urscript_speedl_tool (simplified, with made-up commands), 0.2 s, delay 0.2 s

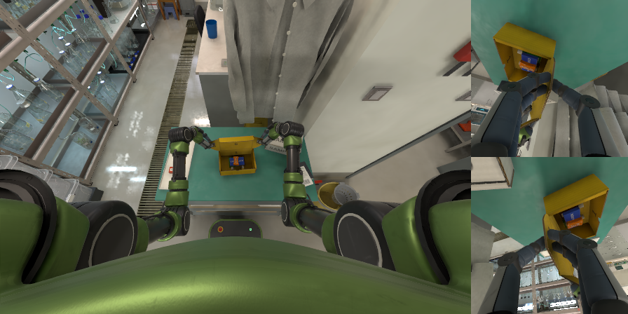R 146 764 493, -54 84 3, -21 -11 -97, 0, tips 0 -8 144, 12 4 145, -12 9 146. L -140 764 471, 54 84 6, -29 11 95, 0, tips 0 7 144, 12 -5 146, -12 -9 146. Base. Head 0 63. Camera 931, 0 89 45, 100 0 0

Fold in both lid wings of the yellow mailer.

right: speedl(in_tool([0.011, 0.067, 0.010, 0.40, -0.21, 0.98]), a=5)
right: rq_move(255)
right: set_thumb([0.000, 0.000, 0.000])
right: set_index([0.000, 0.000, 0.000])
right: set_middle([0.000, 0.000, 0.000])
left: speedl(in_tool([0.007, -0.069, 0.018, -0.45, -0.22, -1.13]), a=5)
left: rq_move(255)
left: set_thumb([0.000, 0.000, 0.000])
left: set_index([0.000, 0.000, 0.000])
left: set_middle([0.000, 0.000, 0.000])
set_base([0.000, 0.000, 0.00])
set_head([0.00, 0.00])
